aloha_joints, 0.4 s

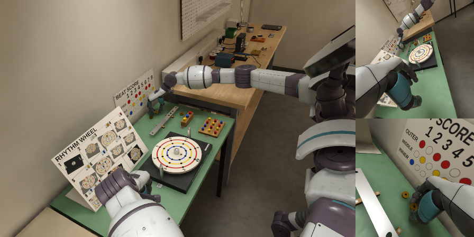R joints 100 34 -80 46 91 -46 -19, 998 -321 34, -1 0 -100, 90 44 -1, 18, tips 21 39 153, 34 78 154, 9 77 154. L joints 93 83 -66 112 111 -62 -42, 598 388 215, 1 0 -100, -42 91 0, 42, tips 22 -27 153, 34 -89 154, 9 -89 154. Torso joints 446. Base. Camera 246 748 923, 39 -70 -60, -89 -46 -4
[1.621, 1.444, -1.146, 1.957, 1.941, -1.088, -0.742, 0.36, 0.022, -0.027, 0.153, 0.034, -0.089, 0.154, 0.009, -0.089, 0.154, 1.744, 0.590, -1.398, 0.810, 1.589, -0.798, -0.335, 0.15, 0.021, 0.039, 0.153, 0.034, 0.078, 0.154, 0.009, 0.077, 0.154, 0.446, 0.000, 0.000, 0.000]

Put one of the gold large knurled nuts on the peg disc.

[1.621, 1.442, -1.146, 1.955, 1.940, -1.089, -0.742, 0.36, 0.022, -0.026, 0.153, 0.034, -0.089, 0.154, 0.009, -0.090, 0.154, 1.762, 0.680, -1.425, 1.051, 1.588, -0.826, -0.326, 0.03, 0.023, 0.054, 0.149, 0.032, 0.070, 0.152, 0.009, 0.070, 0.152, 0.446, 0.000, 0.000, 0.000]
